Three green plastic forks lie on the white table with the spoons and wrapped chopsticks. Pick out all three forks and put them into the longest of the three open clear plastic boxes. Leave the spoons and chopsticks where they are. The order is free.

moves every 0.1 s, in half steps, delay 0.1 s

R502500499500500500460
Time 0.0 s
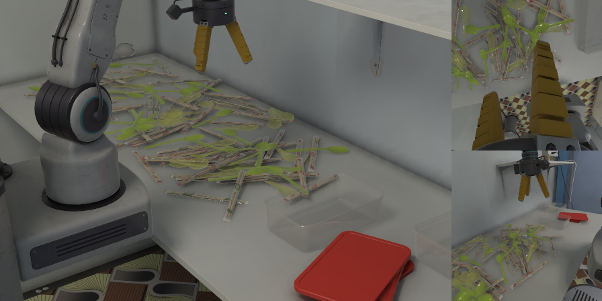C525 R490622637500600500557500418101e453538587

R498508505498504501460
R494524516496510502460
R492542530495520503500
R489556543495526503500
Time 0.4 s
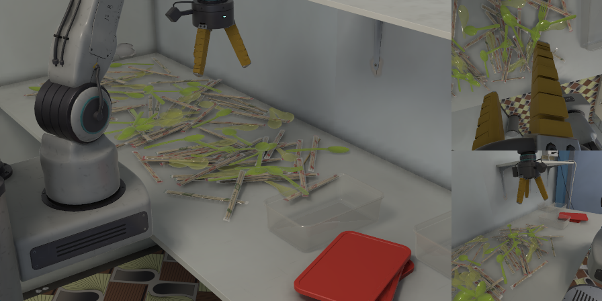C525 R489625639499600498552499415098e453539589

R485566549493530503460
R483570552490532502460
R483572552490532502465
R484572552491532500500
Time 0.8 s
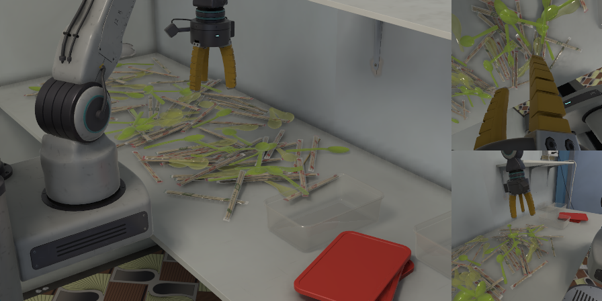C525 R485640650495600492531494405066e458548602

R484572552491534500500
R485570553490534498500
R486568551490530498500
R486564546490528498500
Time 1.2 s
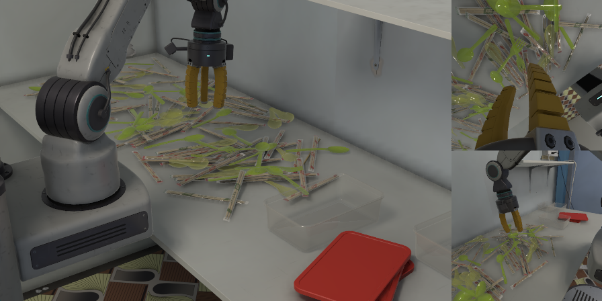C525 R482655662493599485507486401045e460561617

R488552536492524497500
R492536526495516498500
R497518512497510499500
R500506504
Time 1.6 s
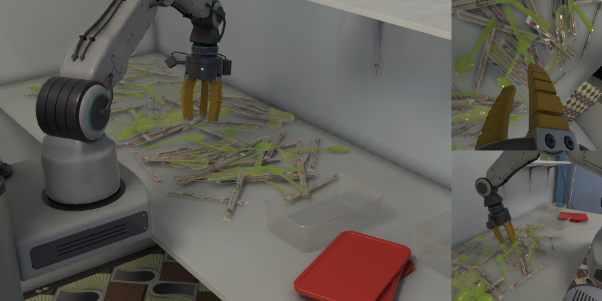C525 R479665670492598480492480402045e461575626

hold
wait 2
R501500497
R501498497
R503498496
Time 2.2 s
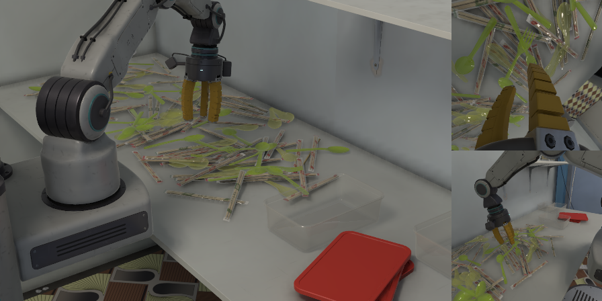C525 R479666670492598480491480402045e461576627

hold
hold
R499502498
R489518494
R480538490
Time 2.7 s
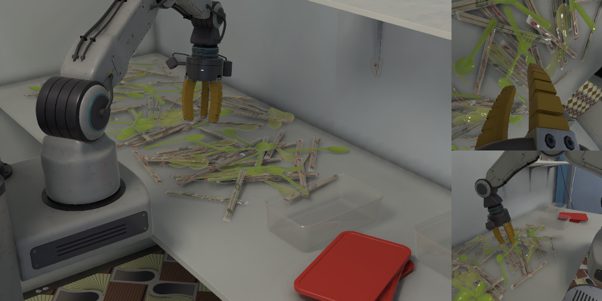C525 R479666670492598481491480402045e461576627

R478554491
R481558491502500499500
R490550494
R496536497500500500500
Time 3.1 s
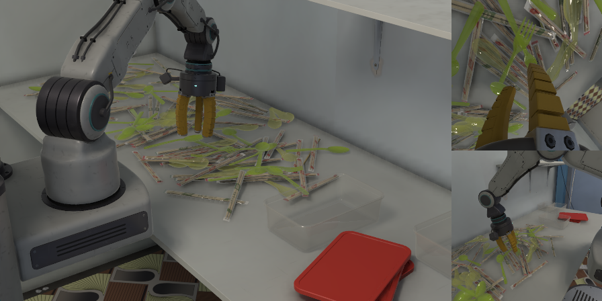C525 R475676668492598481491480402045e459579629

R497522504
R493514508
R490510511
R488508512
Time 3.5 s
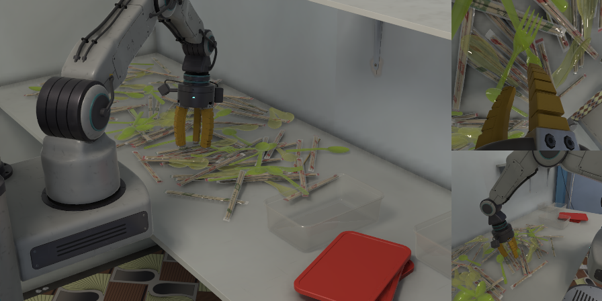C525 R474682669492598480491480403045e459583631

R489506514500500500500
R491504513
R493492508
R497476504
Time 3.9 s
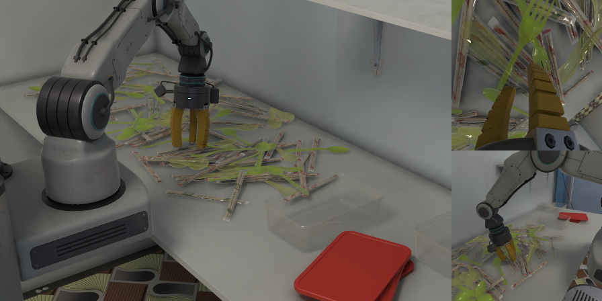C525 R471684672493598480491479403045e457586633

R514460496504494500500
R533452486507488501500
R561452476511480504500
R582458468514474502500
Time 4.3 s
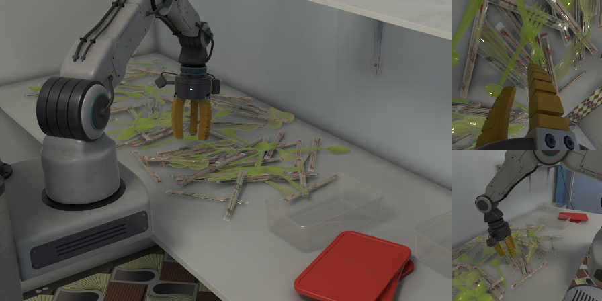C525 R474676671493598482495482402045e458580630

R587464464516472501500
R580466467513474500500
R561474476509480500500
R541482483506486499500
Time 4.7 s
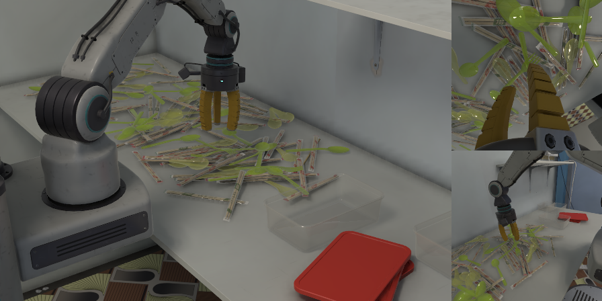C525 R491668664495599491515492401045e467572621

R518492491504492498500
R505496497
hold
hold
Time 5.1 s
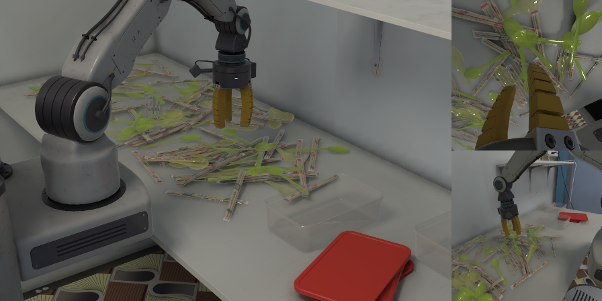C525 R497666662496600494521495402045e469570618

R499518498496500502500
R502538499492500506500
R502554499490498507500
R501558497490498507500
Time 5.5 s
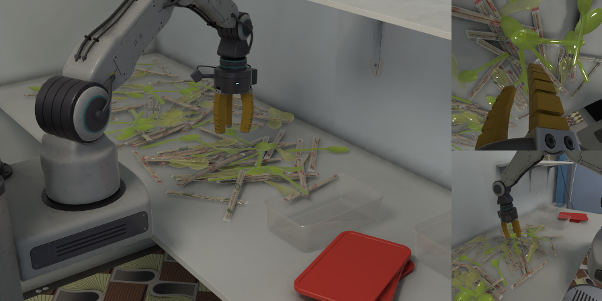C525 R497671663494599490522492403045e470574620

R497552495
R497540495498500501500
R497526495500500500500
R498520496
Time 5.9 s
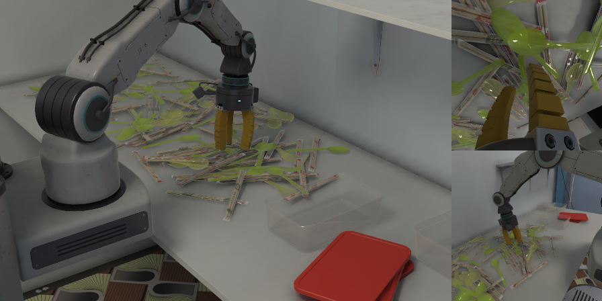C525 R497681662491599486523488403045e473583624

R501514497
R501512497
hold
R498502496
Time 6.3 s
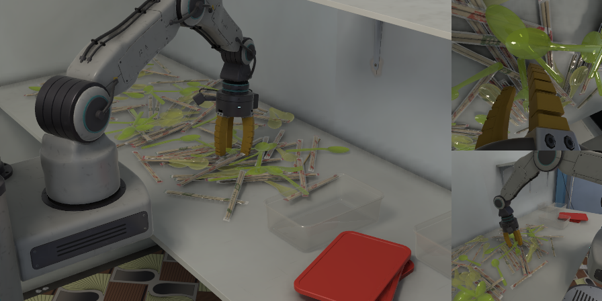C525 R497685661491599486523488403045e473585625

hold
hold
R500498500500500500481
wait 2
R501500497
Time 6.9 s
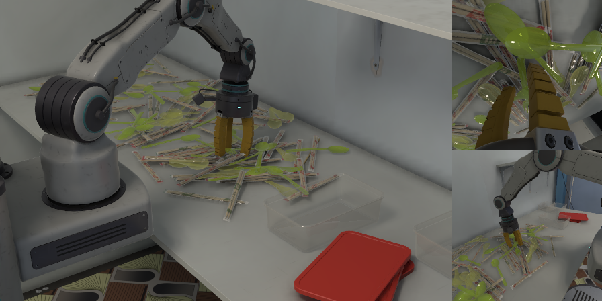C525 R496685662491599486523488403045e473585625

hold
hold
hold
hold
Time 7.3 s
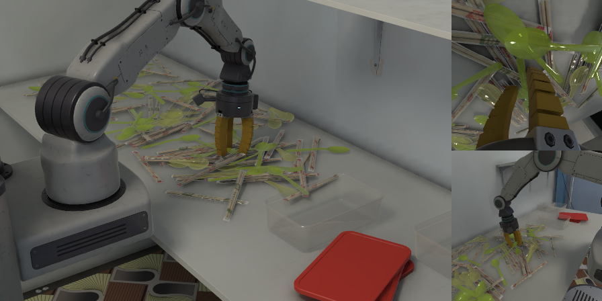C525 R496685661491599486523488403033e473585625

hold
R499498498500500500490
hold
hold
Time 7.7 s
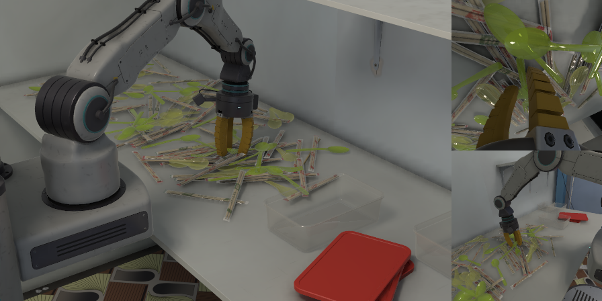C525 R496685661491599486523488403033e473585625

R502500499
hold
hold
hold
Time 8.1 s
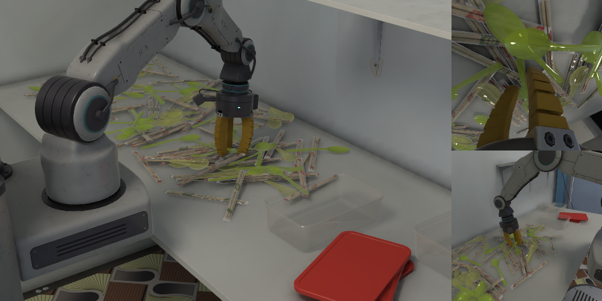C525 R497685661491599486523488403032e473585625

hold
hold
hold
R499488498
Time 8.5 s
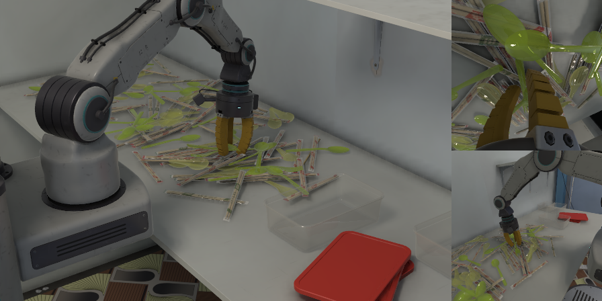C525 R497685661491599486523488403024e473585625

R501486497
R502492499500500500503
hold
hold
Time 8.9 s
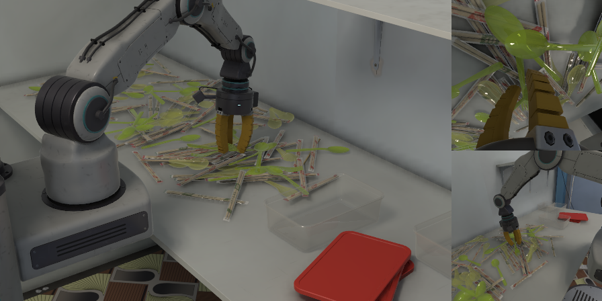C525 R497683661491599486523488403024e473584624

hold
hold
hold
hold
hold
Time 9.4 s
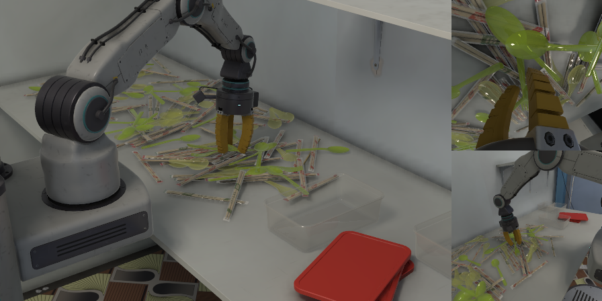C525 R497683661491599486523488403029e473584624

hold
hold
hold
hold
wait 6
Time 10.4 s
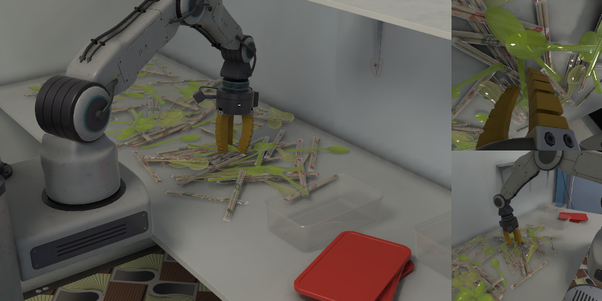C525 R497683661491599486523488403029e473584624

R501500497500500500516
hold
hold
R499498498
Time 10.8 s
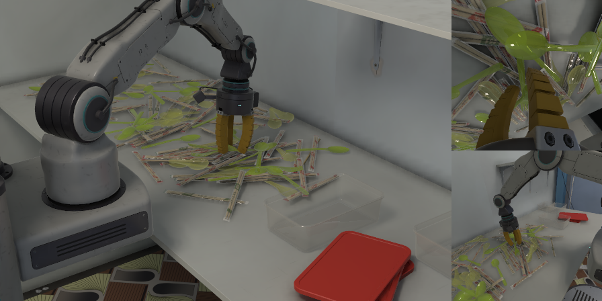C525 R497683661491599486523488403029e473584624

hold
hold
hold
hold
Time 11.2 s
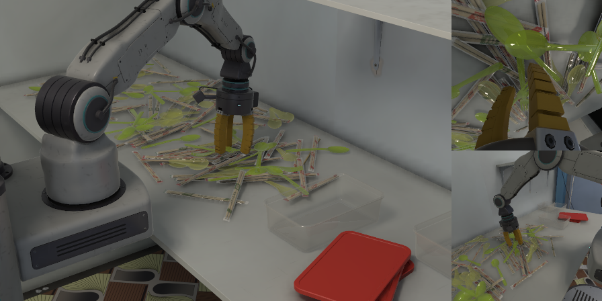C525 R497683661491599486523488403046e473584624

hold
hold
R499500498502504499491
R499500498501510497500
R496498497501516497500
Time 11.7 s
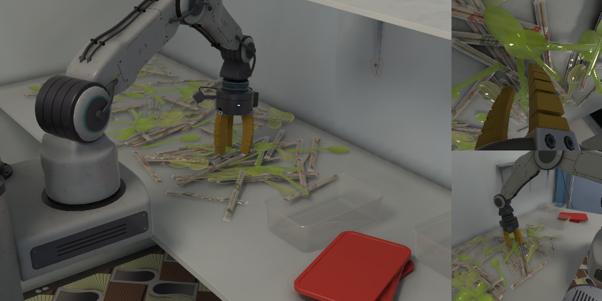C525 R496683661491599486521488403046e473584624

R495498498502522495500
R493500499504526494500
R494502496504526494500
R496502497509518491500
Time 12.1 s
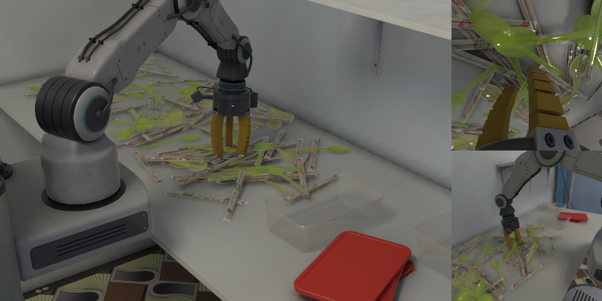C525 R495683661493599489504489401038e472581624

R499504498515508491500
R499504498515502491500
R499504498510500493500
R500502500505500497500
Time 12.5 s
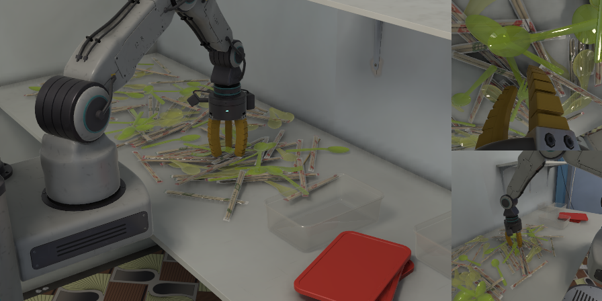C525 R495684661499600499497499400038e471577622

R502500499
hold
hold
R499500498500500500486
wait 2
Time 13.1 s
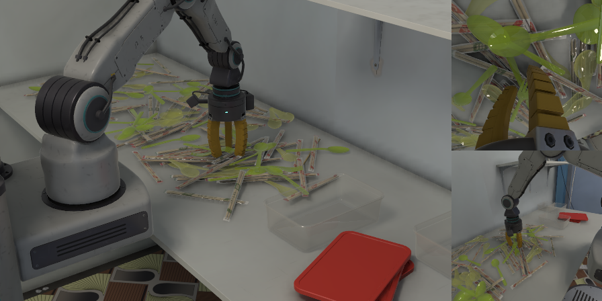C525 R495685661500600500497500400038e470576622

hold
hold
hold
hold
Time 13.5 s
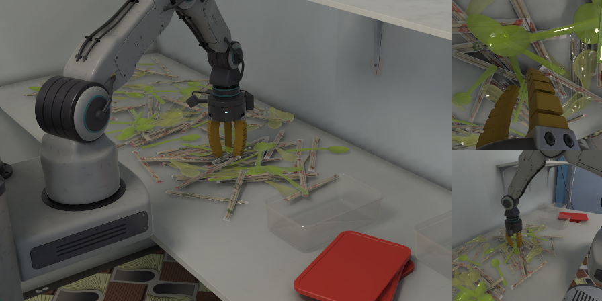C525 R495685661500600500497500400029e470576622

R502498499
R502498499500500500493
R501498497500500500504
R501500497
hold
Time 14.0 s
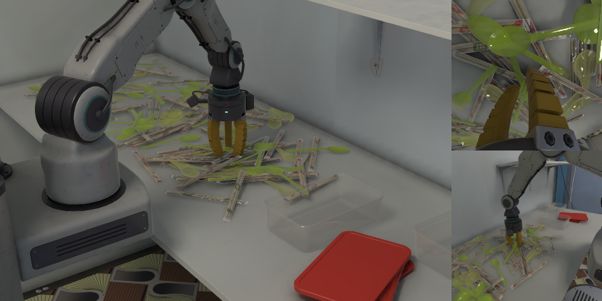C525 R495684661500600500497500400028e470576622

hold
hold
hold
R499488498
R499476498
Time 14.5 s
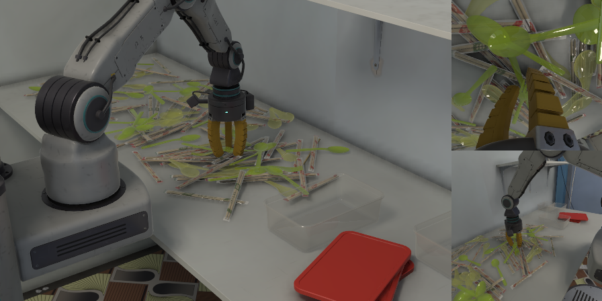C525 R495684661500600500497500400028e470576622

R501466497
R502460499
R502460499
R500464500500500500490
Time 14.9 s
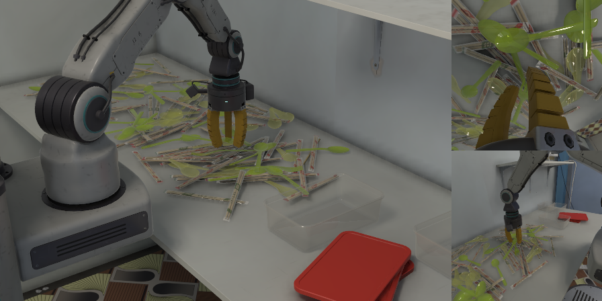C525 R495677661500600500497500400032e469572620

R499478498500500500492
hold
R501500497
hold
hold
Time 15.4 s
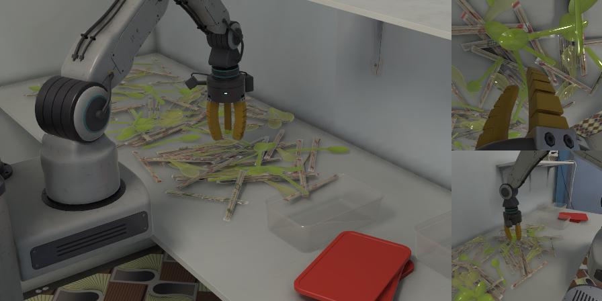C525 R495673661500600500497500400033e468569618

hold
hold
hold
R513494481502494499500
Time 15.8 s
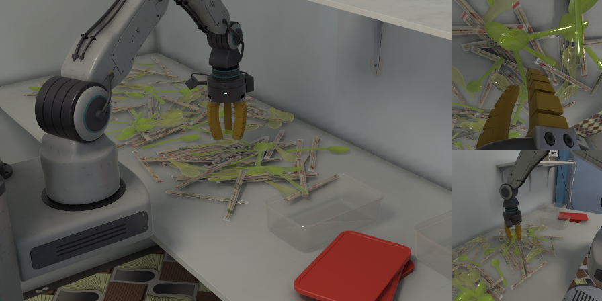C525 R495673661500600500497500400029e468569618

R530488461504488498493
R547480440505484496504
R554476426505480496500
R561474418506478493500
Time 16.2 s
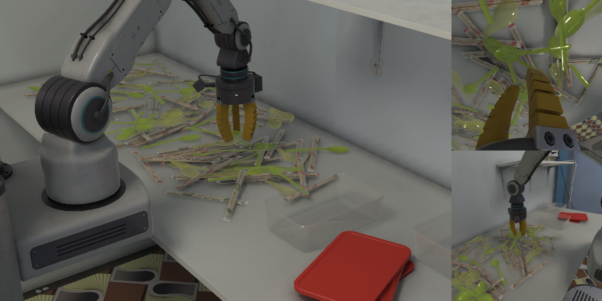C525 R502670652502600503507503400028e471565613

R564476415505476491500
R566478414503476492500
R566482414501476493500
R567486413500476491500
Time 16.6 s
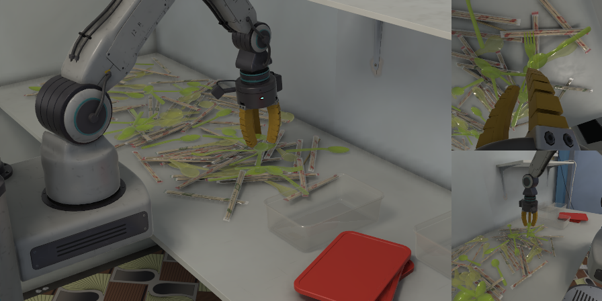C525 R515666634507600506524504403028e476557601

R567488411498474492500
R568490410498474490500
R568492410498476490500
R567492411496476491500
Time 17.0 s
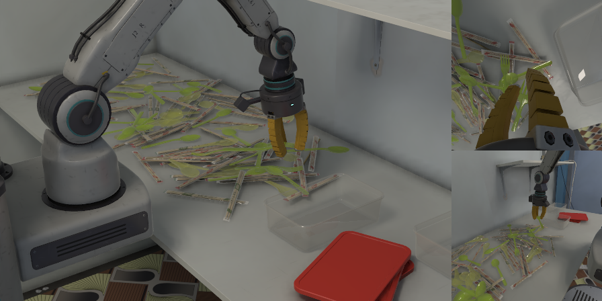C525 R529663616513599507542501409026e482555589

R568490410494476492500
R568492410493476490500
R567494411493476490500
R562502416493478494500
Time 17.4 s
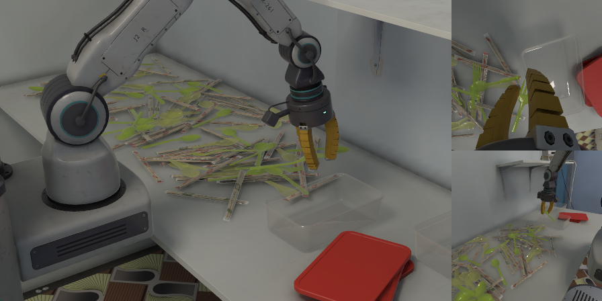C525 R545661595519598506559494420026e488556577

R556516423491480500500
R537540447493486508500
R515560475494494516500
R503570492496498520500
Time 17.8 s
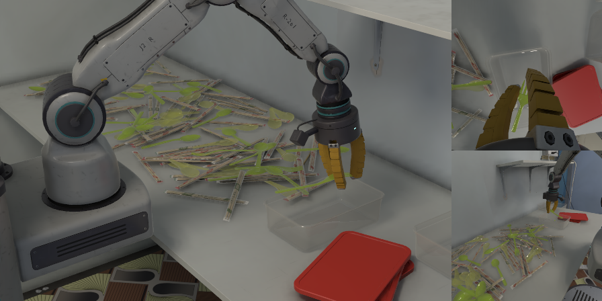C525 R553667584514599503568492427026e495561572

R499568498496500520500
R498556501496500515500
R498542501498500510500
R498530501
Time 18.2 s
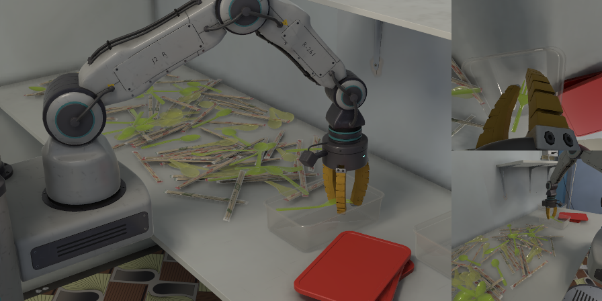C525 R553681584501600500568500427026e504576573

R498524501
R500512500500500500500
hold
hold
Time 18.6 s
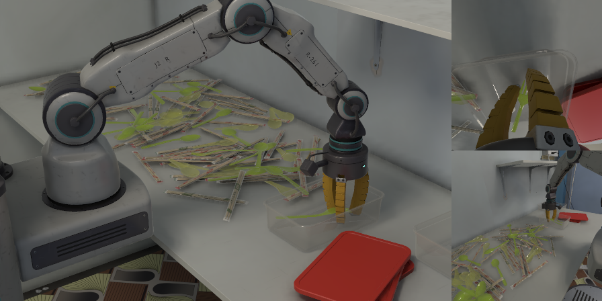C525 R553684584500600500568500427026e505578574

hold
R500500500
hold
R498502501
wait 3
R500498500500500500512
hold
hold
R500500500
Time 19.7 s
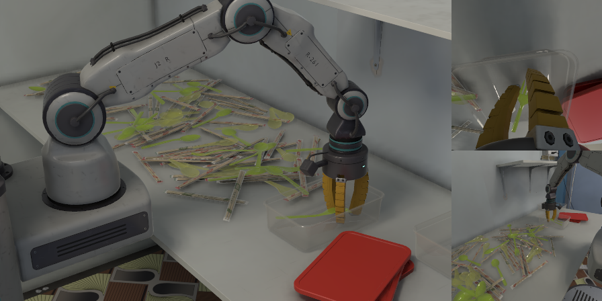C525 R553685584500600500568500427026e505578574

hold
hold
hold
hold
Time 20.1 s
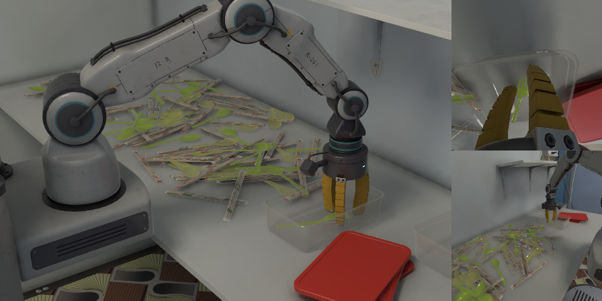C525 R553685584500600500568500427040e505578574

hold
hold
R500478500500500496484
R500454500502500490500
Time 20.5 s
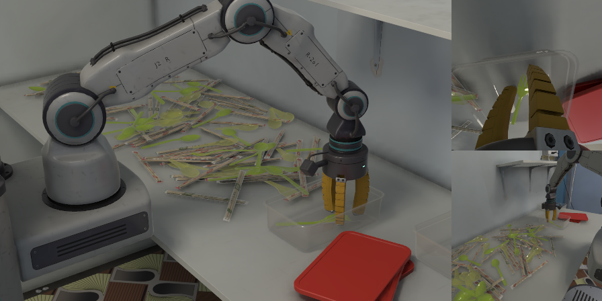C525 R553684584500600500568500427040e505578574

R501434502502500486500
R496428506504500485500
R480438527503498488500
R460456552504496494500
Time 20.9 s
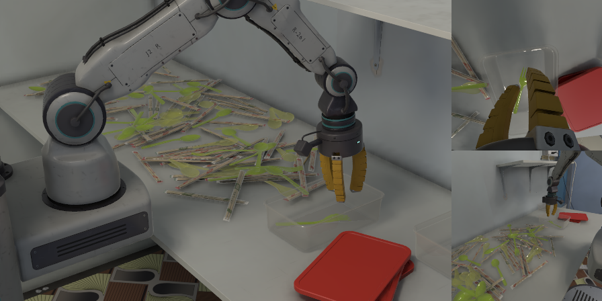C525 R552671585511599502568494427026e499567573

R445476572502494499500
R439492582502494504500
R436500585502494504500
R436500585502496504500
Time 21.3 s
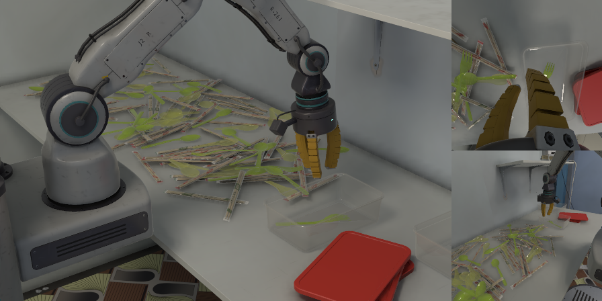C525 R541666601511599504571495430026e491559580

R434500584500496504500
R434500584499494507500
R434500586499494507500
R436502585498494505500
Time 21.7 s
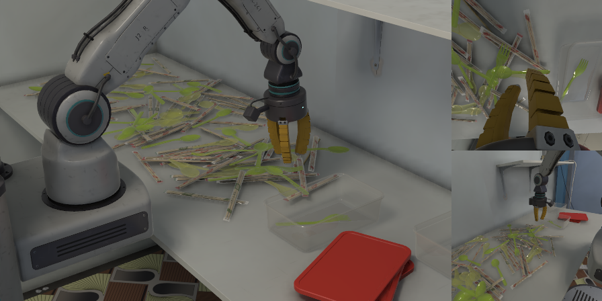C525 R527666619507600505574498433026e484558590

R435504583496494506500
R435504583494494507500
R435504583494494507500
R435504583493494508500
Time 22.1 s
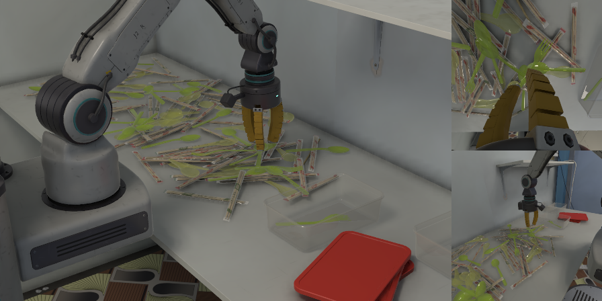C525 R513667637502600502577500436026e478559601

R435504582493494508500
R436504581492494506500
R441504576492496506500
R448504569491496504500
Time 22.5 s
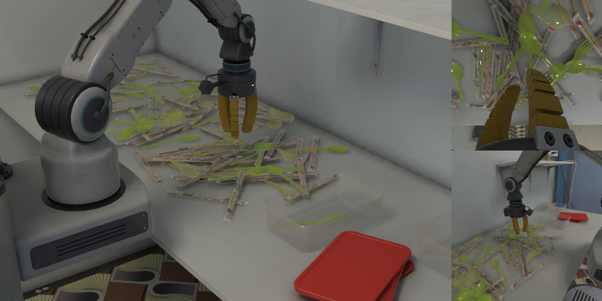C525 R499668655497600496579500439026e471565613

R460504552493496503500
R474502534
R487500515
R499500503500500500500
